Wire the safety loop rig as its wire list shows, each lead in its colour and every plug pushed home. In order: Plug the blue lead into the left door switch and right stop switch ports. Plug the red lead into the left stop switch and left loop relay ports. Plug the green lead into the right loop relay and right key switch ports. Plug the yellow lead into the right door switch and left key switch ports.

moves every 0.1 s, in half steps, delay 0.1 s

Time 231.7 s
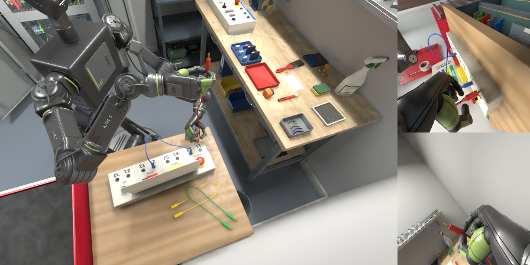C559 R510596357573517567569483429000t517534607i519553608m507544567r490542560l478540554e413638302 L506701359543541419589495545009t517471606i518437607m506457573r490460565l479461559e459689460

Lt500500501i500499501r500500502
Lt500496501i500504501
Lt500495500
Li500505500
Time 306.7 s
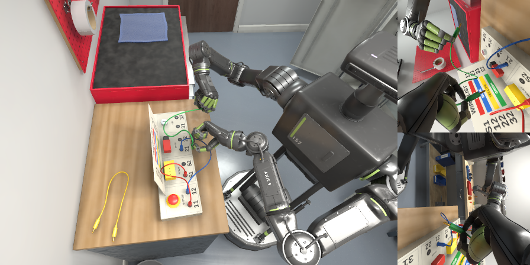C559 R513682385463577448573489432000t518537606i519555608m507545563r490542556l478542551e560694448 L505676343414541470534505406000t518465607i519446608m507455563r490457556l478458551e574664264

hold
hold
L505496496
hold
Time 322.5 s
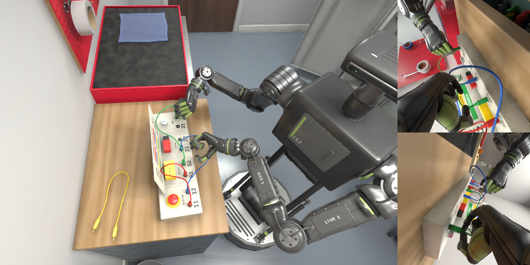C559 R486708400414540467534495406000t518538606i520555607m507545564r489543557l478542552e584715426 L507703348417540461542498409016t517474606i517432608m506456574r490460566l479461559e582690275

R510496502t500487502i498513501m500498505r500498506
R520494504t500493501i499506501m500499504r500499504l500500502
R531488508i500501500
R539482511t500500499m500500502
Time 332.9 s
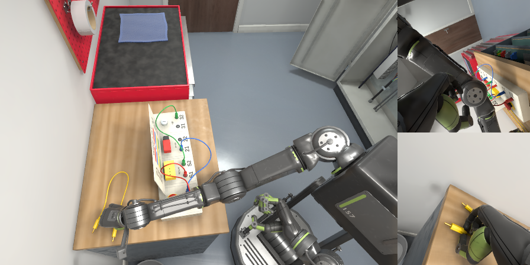C559 R440729289500600501402500518003t518534605i519560606m506544570r490540562l479539556e537681310 L550676290409533525474500404016t517474606i517432608m506456574r490460566l479461559e613658185

Rt500503499i500497500m500500497r500500497l500500498
Ri500497500m500500497l500500498
Rt500503499i500497500m500500497r500501497l500501498
Ri500497500l500501498
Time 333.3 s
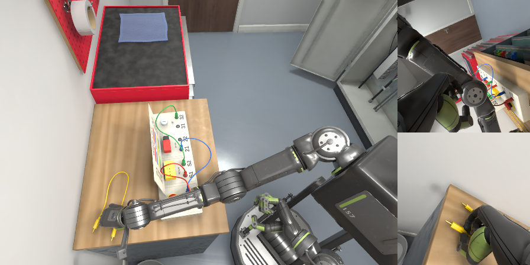C559 R440729289500600501402500518000t518536605i519557606m506544566r490540559l479540553e537681310 L550676290409533525474500404016t517474606i517432608m506456574r490460566l479461559e613658185

Rt500503499i500496499m500501498
Rr499501499l500501499
Rt500503499
Ri501496499m500501499r499501499
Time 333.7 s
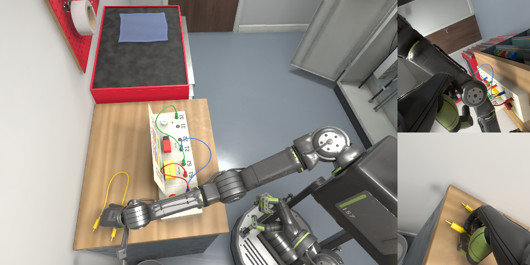C559 R440729289500600501402500518000t518537605i519556606m506544563r490541557l479541551e537681310 L550676290409533525474500404016t517474606i517432608m506456574r490460566l479461559e613658185

Rr500502499
R504488499t501504499 L503508503
R504474499 L501520510
R503444500498500501500 L499538520
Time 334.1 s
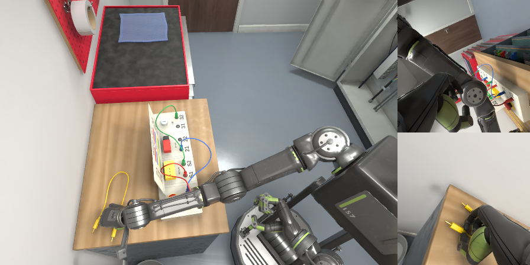C559 R440729289500600502402500518000t518537605i519556607m506545562r490543556l478542551e537681310 L550677290409533525474500404016t517474606i517432608m506456574r490460566l479461559e613659186

R504420502494498500500 L498554528
R504398505484496500500 L498564531
R505386506473496502500 L498564531
R507382508460494503500 L498548525
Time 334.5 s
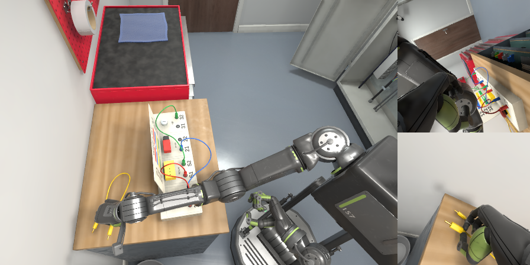C559 R440714289500600496401501517000t518537606i519556607m506545562r490543556l478542551e536680311 L549688295409533525474500404016t517474606i517432608m506456574r490460566l479461559e612670191

R505382509450490501500 L500530516
R505384509446490502500 L502514506
R505384506444490503500
R508386506444490503500 L503498500
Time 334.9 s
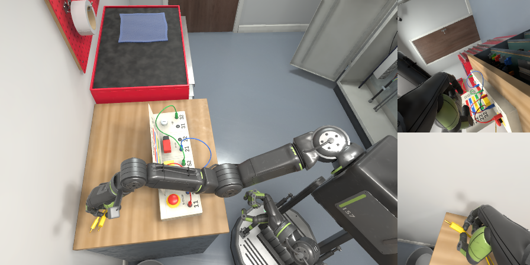C559 R440689289500593462401504510000t518537606i519556607m506545562r490543556l478542551e533676314 L548696299409533525474500404016t517474606i517432608m506456574r490460566l479461559e612678195

R508386506444490503500
R507388505444488503500
R507390505444488503500
R505390503444490503500
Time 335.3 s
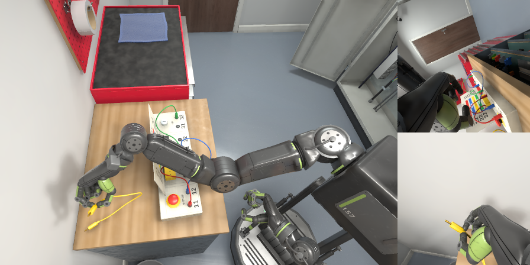C559 R441664289502569428400504501000t518537606i519556607m506545562r490543556l478542551e530668316 L548696299409533525474500404016t517474606i517432608m506456574r490460566l479461559e612678195

R507390502444490503500
R507390502444490503500
R507392502444490503500
R506392500444490503500
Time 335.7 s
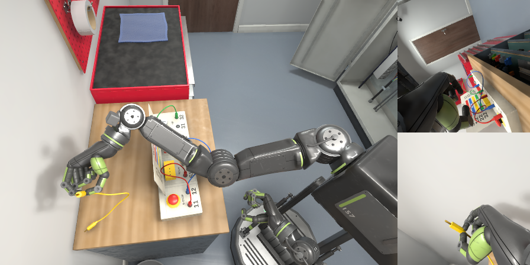C559 R442639288508534406400500492000t518537606i519556607m506545562r490543556l478542551e527658317 L548696299409533525474500404016t517474606i517432608m506456574r490460566l479461559e612678195

R506392498446490502500
R507390496453492501500
R509388495462494501500i500495498
R510386496474496501500
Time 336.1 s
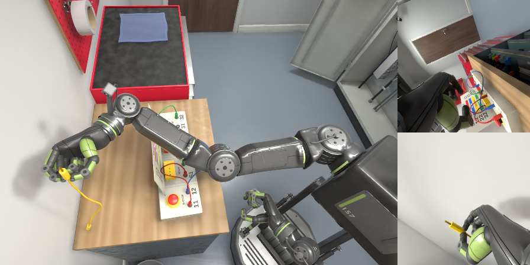C559 R442614288515495401401494486000t518537606i519556607m506545562r490543556l478542551e526649317 L548696299409533525474500404016t517474606i517432608m506456574r490460566l479461559e612678195

R513384500487498500500
R521382503496500501500
R532384504
R548384506
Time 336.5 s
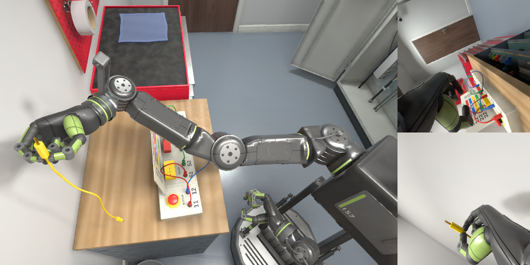C559 R444589288517483403402492484000t518537606i519555607m506545562r490543556l478542551e527634319 L548696299409533525474500404016t517474606i517432608m506456574r490460566l479461559e612678195

R562382510
R578384514e520446483
R592390518498500501500
R609408522
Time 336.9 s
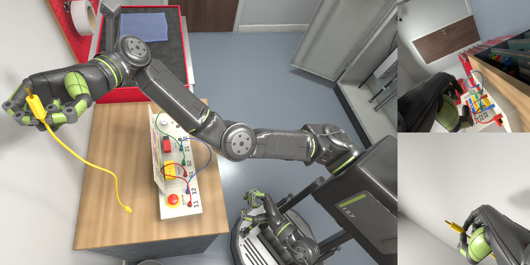C559 R456565290516483403401492485000t518537606i519555607m506545562r490543556l478542551e530621318 L548696299409533525474500404016t517474606i517432608m506456574r490460566l479461559e612678195

R622430524
R634458527
R644480529
R640496530e502512477
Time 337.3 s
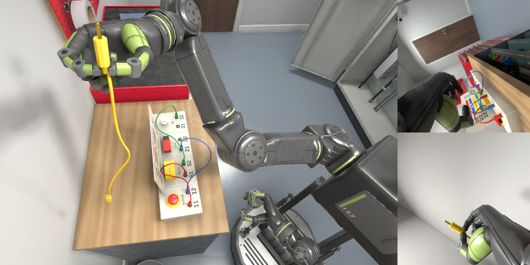C559 R481549296515482403401492486000t518537606i519555607m506545562r490543556l478542551e533617309 L548696299409533525474500404016t517474606i517432608m506456574r490460566l479461559e612678195

R630500528e491520502
R613502524e484522524
R599502520e483520533
R583508516e483522536
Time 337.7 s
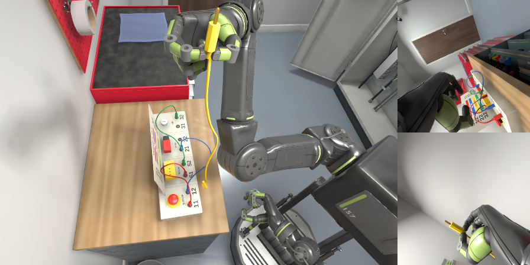C559 R508548302515482403401492486000t518537606i519555607m506545562r490543556l478542551e533621308 L548696299409533525473500404016t517474606i517432608m506456574r490460566l479461559e612678195

R569518512501496502500e480532541
R551536506e479546540
R536554505e481560533
R520570504e482576531
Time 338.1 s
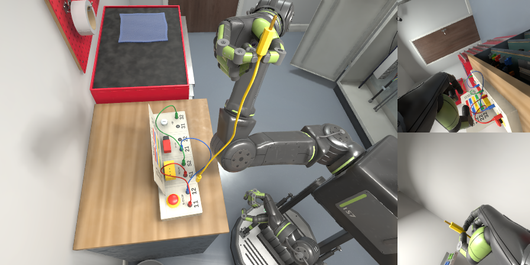C559 R523552305515482403401492486000t518537606i519555607m506545562r490543556l478542551e529627315 L548696299409533525473500404016t517474606i517432608m506456574r490460566l479461559e612677195

R510578502e485592537
R506582500e490602540 Le500500500
R503582500i501495497e499604538
R504580499e507604539
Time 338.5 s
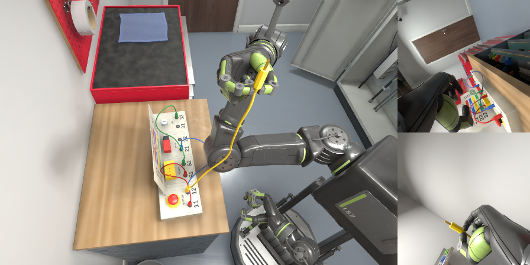C559 R525569306516482403401492485000t518537606i519555607m506545562r490543556l478542551e526646322 L548696299409533525474500404016t517474606i517432608m506456574r490460566l479461559e612678195

R504576499e515602542
R504564499e520588538
R504550499e520568533
R504532499e517546525
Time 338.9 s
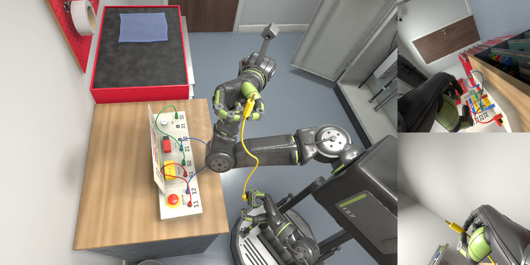C559 R525586306516482403401491485000t518537606i519555607m506545562r490543556l478542551e528667331 L548696299409533525474500404016t517474606i517432608m506456574r490460566l479461559e612678195

R503516500e511526522
hold
hold
R503496497502500499500
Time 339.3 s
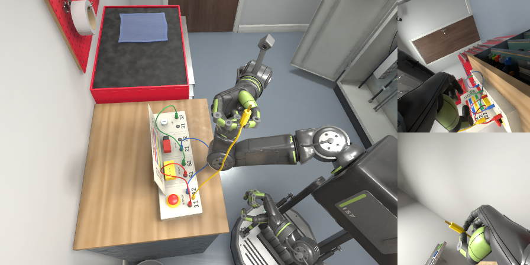C559 R525591306516482403402491485000t518537606i519555607m506545562r490543556l478542551e531674335 L548696299409533525474500404016t517474606i517432608m506456574r490460566l479461559e612678195

R503498497
hold
hold
hold
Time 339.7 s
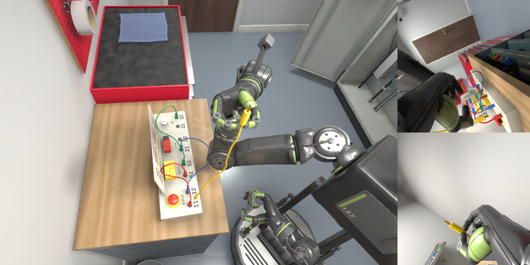C559 R525591305516483403401492485000t518537606i519555607m506545562r490543556l478542551e531674335 L548696299409533525474500404016t517474606i517432608m506456574r490460566l479461559e612678195

hold
hold
hold
hold
